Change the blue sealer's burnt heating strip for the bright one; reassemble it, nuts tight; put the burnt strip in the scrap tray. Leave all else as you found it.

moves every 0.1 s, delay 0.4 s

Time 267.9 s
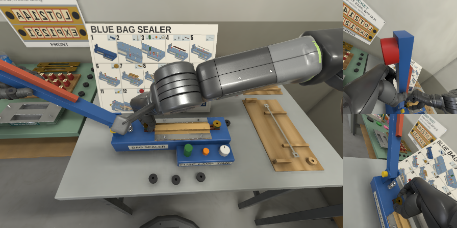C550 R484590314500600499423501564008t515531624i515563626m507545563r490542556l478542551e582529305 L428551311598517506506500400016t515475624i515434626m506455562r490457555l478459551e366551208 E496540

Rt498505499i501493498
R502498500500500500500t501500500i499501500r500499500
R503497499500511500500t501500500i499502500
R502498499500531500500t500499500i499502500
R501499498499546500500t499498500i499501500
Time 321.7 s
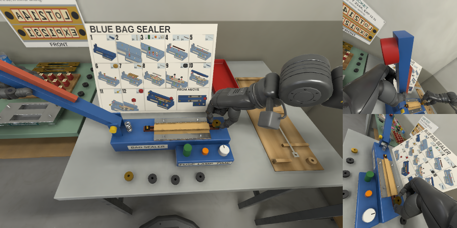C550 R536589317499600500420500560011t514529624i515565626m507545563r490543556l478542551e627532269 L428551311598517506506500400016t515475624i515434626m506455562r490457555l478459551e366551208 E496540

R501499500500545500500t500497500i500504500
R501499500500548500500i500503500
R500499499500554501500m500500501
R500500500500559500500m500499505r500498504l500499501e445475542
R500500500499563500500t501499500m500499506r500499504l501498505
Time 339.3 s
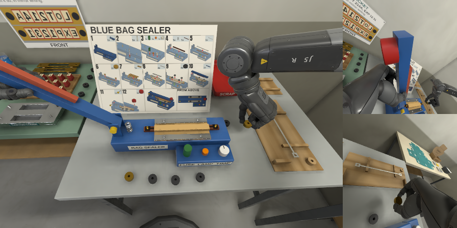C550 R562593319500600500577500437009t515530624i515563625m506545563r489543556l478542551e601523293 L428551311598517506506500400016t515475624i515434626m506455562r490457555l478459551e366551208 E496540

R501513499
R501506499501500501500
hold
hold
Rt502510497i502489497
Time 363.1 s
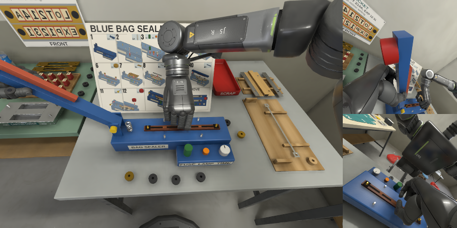C550 R510589314502600493506493400000t518536607i519558608m506544574r490540566l478539559e567522305 L428551311598517506506500400016t515475624i515434626m506455562r490457555l478459551e367551208 E496540

hold
hold
hold
R500503500
R500507501
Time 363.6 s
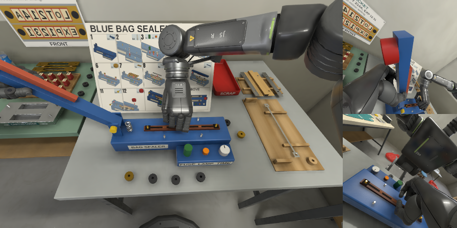C550 R510590315501600493506493400000t518536607i519558608m506544574r490540566l478539559e567522305 L428551311598517506506500400016t515475624i515434626m506455562r490457555l478459551e366551208 E496540

R500509500
R501509500
R501507499
R501505499
R501504499
R501503499
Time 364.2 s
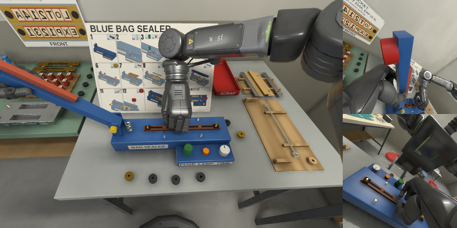C550 R510594315501600493506493400000t518536607i519558608m506544574r490540566l478539559e567524306 L428551311598517506506500400016t515475624i515434626m506455562r490457555l478459551e367551208 E496540

hold
hold
Rt500503501i500496501
hold
Ri500496501
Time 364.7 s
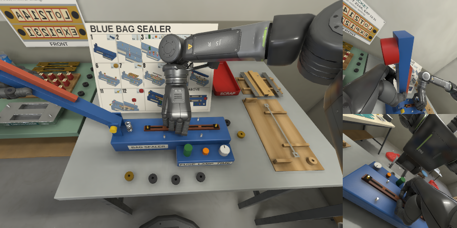C550 R510596315501600493506493400000t518537606i519558607m506544574r490540566l478539559e567525306 L428551311598517506506500400016t515475624i515434626m506455562r490457555l478459551e366551208 E496540

Rt500500501
Rt501503498i501496498m500500499r500500499
Rt501509495i502491495m500500497r500500497l501500497
Rt502513492i503488492
Rt501511493i501489493m500500497r500500497
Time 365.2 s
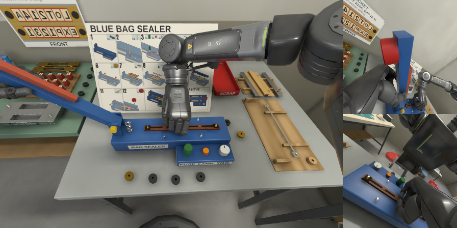C550 R510596315501600493506493400000t517538606i519555608m506544574r490540566l478539559e566525307 L428551311598517506506500400016t515475624i515434626m506455562r490457555l478459551e366551208 E496540

Rt501511494m500500497r500500497l501501498
Ri502489494m500500497r500500497l501501498
Rt501509495i500490495m500500497r500500497l500500498
R502498499t501506497i500493497m500500497r500500497l500500498
R501493499t501505497i500494497m500501498r500501498l500501499
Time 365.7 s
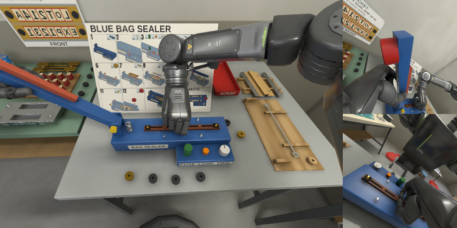C550 R509596315500600493506493400000t518539605i520554607m507544570r490540563l479539556e566525307 L428551311598517506506500400016t515475624i515434626m506455562r490457555l478459551e366551208 E496540

R501486499t500502499i499497498m500501500l500501500
R501482499m500500502r499501501l500500501
R501482499i500497498m500499503r499500502l500499502
R501484499
R501489499r500500502
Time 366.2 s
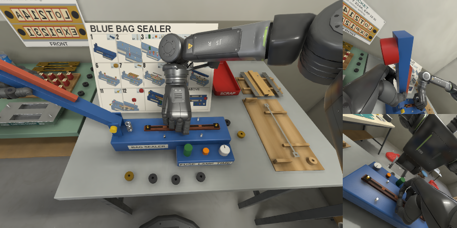C550 R510595315501600493506493400000t518539606i520553608m507544566r490540559l479540553e567525306 L428551311598517506506500400016t515475624i515434626m506455562r490457555l478459551e366551208 E496540

hold
hold
hold
hold
R509497500500497500500
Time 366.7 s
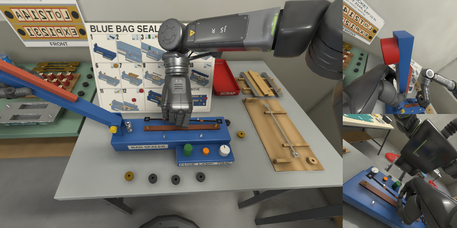C550 R510587315501600493506493400000t518539606i519553608m507543569r490541561l478540555e567521305 L428551311598517506506500400016t515475624i515434626m506455562r490457555l478459551e366551208 E496540

R518496501500492500500
R530496503500486500500
R539498504500481500500
R546499505500478500500e519497495
R549499505500477500500e521495493
R550499505500477500500
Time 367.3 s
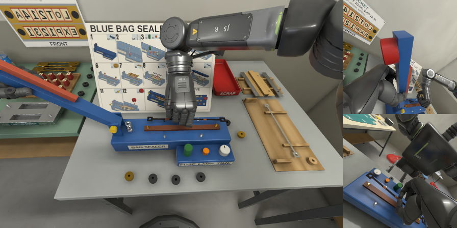C550 R513586315501600493511493401000t518539606i519553608m507543569r490541562l478540556e569521305 L428551311598517506506500400016t515475624i515434626m506455562r490457555l478459551e367551208 E496540

R550499505500477500500
R550499505500478500500
R551499505500478500500e527492485
R550499505500477499500e523487483
R550498505500477499500e524491483
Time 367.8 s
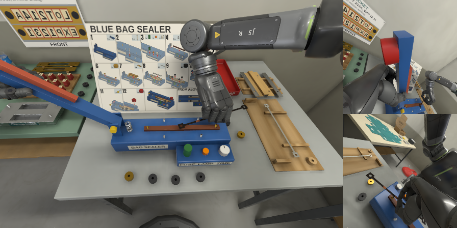C550 R538586319503600494551493414000t518539606i519553608m507543569r490541562l478540556e583520301 L428551311598517506506500400016t515475624i515434626m506455562r490457555l478459551e366551208 E496540

R550499505500477500500e530498481
R551500505500477500500
R551500505500477500500
R550499505500478499500
R551499505501478499500
